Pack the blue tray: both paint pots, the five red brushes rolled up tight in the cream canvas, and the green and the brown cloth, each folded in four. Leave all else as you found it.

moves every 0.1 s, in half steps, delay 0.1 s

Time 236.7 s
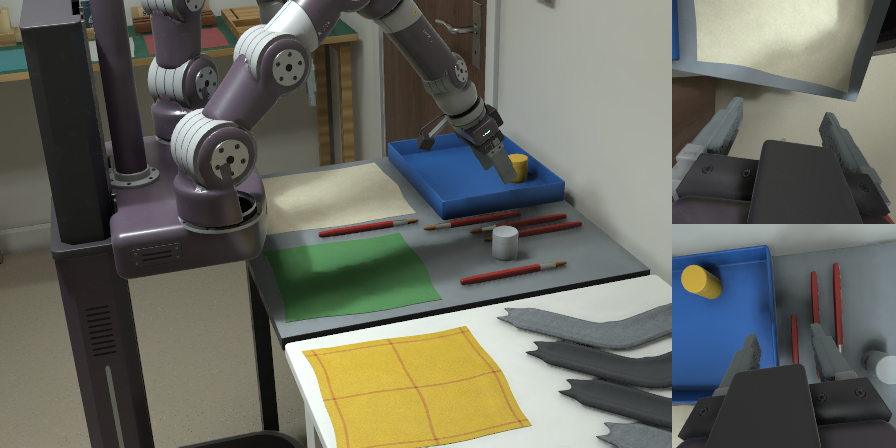C525 R567667646546587518536501407062e498566610 L466656721507597475404499472094e437551693

R480498410498506499500
R480498410498506499500
R479498412499508502500
R479500412499508502500
R479502415498506499500
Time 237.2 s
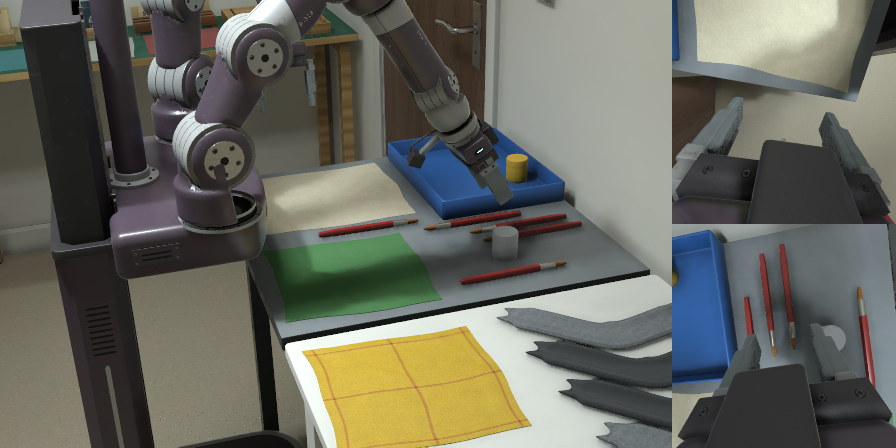C525 R562666623547587516530501405062e494561599 L466656721507597475404499472094e437551693

R486512426498506499500
R495524442
R509546468
R522562488500502500500
R525566502
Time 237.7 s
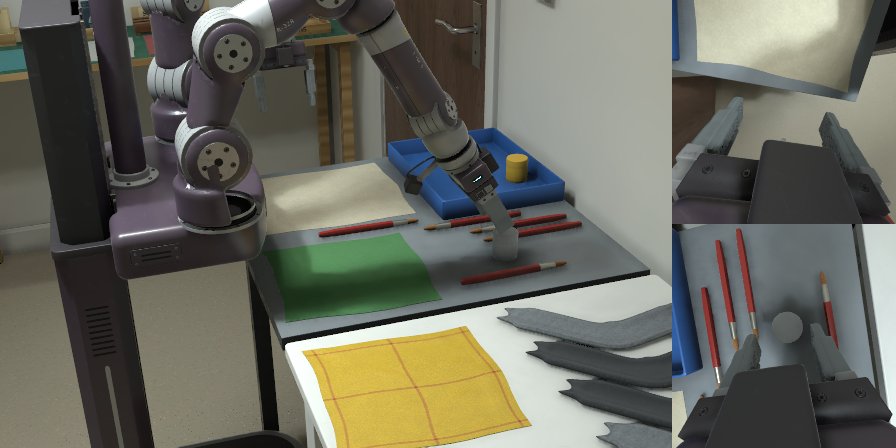C525 R562675611548587514528500404062e494569593 L466656721507597475404499472094e437551693

R524560506
R518544505
R511526502
R504510501
R500502500500500500500
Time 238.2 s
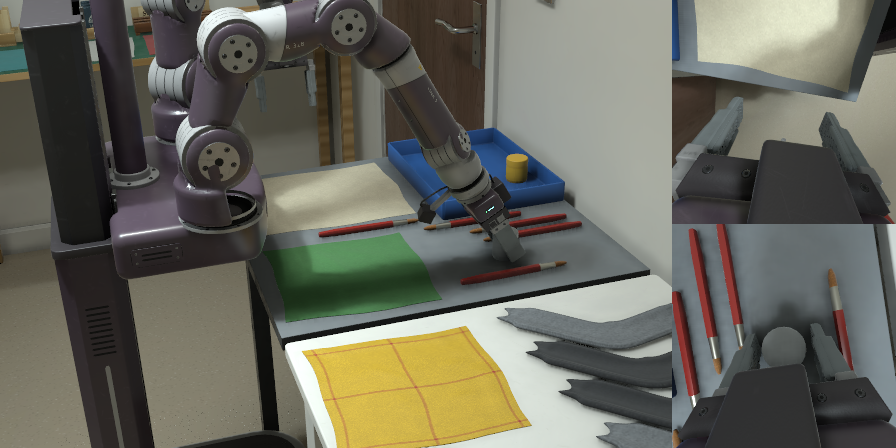C525 R566686612548587514527500404062e498580594 L466656721507597475404499472094e437551693

hold
R500498500500500500468
hold
hold
hold
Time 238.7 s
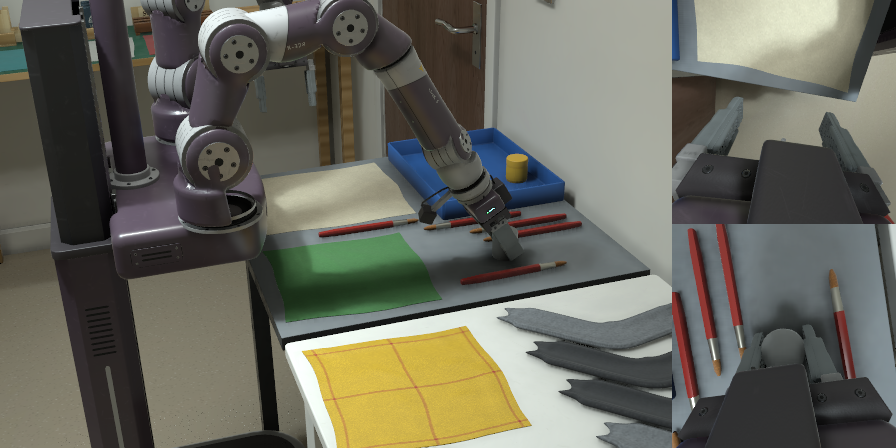C525 R566686612548587514527500404044e499580594 L466656721507597475404499472094e437551693

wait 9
R499498502
hold
hold
hold
R498490499
R497480498
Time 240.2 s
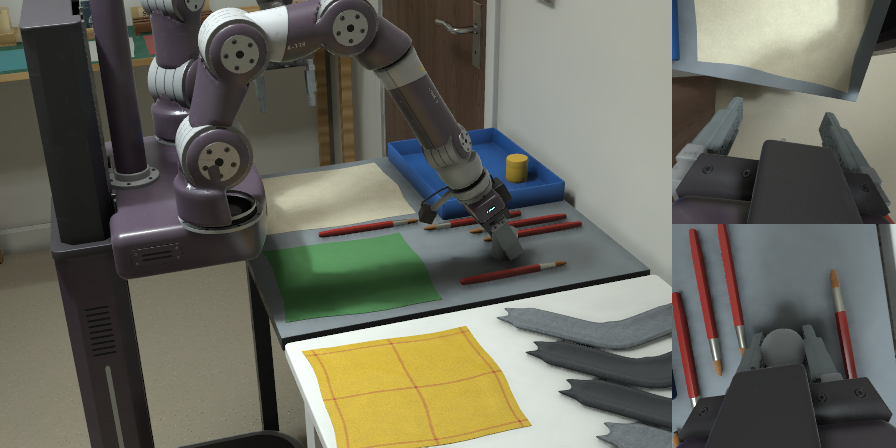C525 R566686612548587514527500404044e499579594 L466656721507597475404499472094e437551693

R498462499
R498446499
R502436504
R504438512
R509452530498498499500
